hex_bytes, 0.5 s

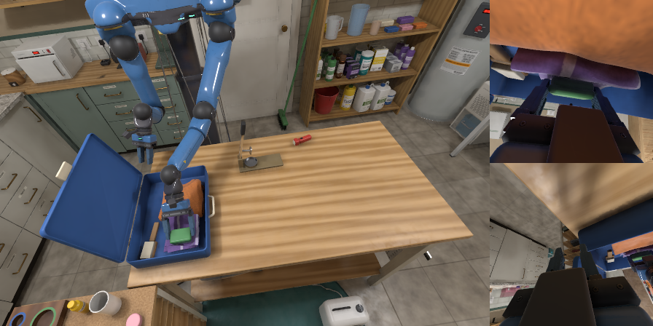R -522 738 686, -14 84 -53, 97 1 -25, 33. L -307 786 348, 10 68 -73, 99 0 13, 81. Base. Camera 837, -6 75 65, 100 8 0

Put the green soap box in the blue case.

800800800800800800A6185D7FC84C800800800313800800800
